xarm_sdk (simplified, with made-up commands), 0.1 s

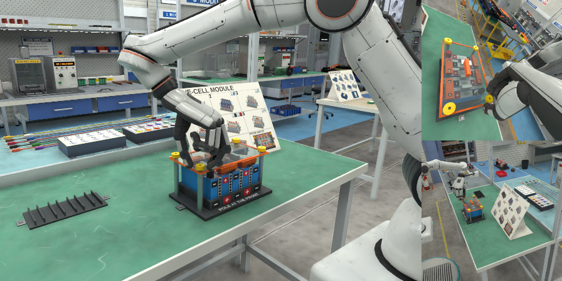R 514 213 150, 0 1 -100, -58 -81 0, 33, tips 21 39 177, 34 94 178, 9 94 178, -14 57 93, -30 56 84. Base. Camera -107 625 438, 78 -56 -30, -58 -81 1
arm.set_servo_cartesian([513.6, 212.8, 149.8, -179.9, 0.4, -35.7])
arm.set_gripper_position(208)
arm.move_thumb(21.1, 39.0, 176.7)
arm.move_index(33.8, 94.0, 177.7)
arm.move_middle(8.7, 93.5, 177.7)
arm.move_ring(-14.3, 57.5, 93.1)
arm.move_little(-30.2, 55.7, 84.0)
base.move(0.0, 0.0, 0.0)

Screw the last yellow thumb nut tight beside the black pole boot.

arm.set_servo_cartesian([513.9, 213.1, 149.7, -180.1, 0.0, -22.3])
arm.set_gripper_position(188)
arm.move_thumb(21.1, 42.5, 176.7)
arm.move_index(33.8, 92.0, 177.7)
arm.move_middle(8.7, 90.5, 177.7)
arm.move_ring(-14.4, 57.5, 93.2)
arm.move_little(-30.0, 55.9, 83.9)
base.move(0.1, -0.2, 0.0)
